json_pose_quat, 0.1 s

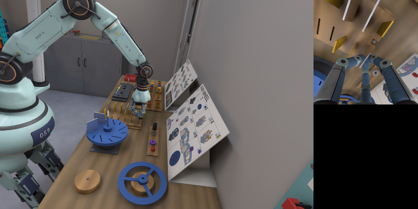R 486 176 71, 0 0 -100, 100 9 0, 3, tips 0 -11 147, 6 4 147, -8 5 147. Base. Camera 607 -606 569, -4 88 -47, 98 12 14
{"arm": {"position": [0.486, 0.176, 0.071], "rotation": [0.001, 0.673, 0.739, -0.001], "gripper": 0.003, "thumb": [0.000, -0.011, 0.147], "index": [0.006, 0.004, 0.147], "middle": [-0.008, 0.005, 0.147]}, "base": [0.000, 0.000, 0.000]}

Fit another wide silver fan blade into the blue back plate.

{"arm": {"gripper": 0.013, "thumb": [0.000, 0.010, 0.134], "index": [-0.017, -0.010, 0.127], "middle": [0.016, -0.010, 0.127]}}
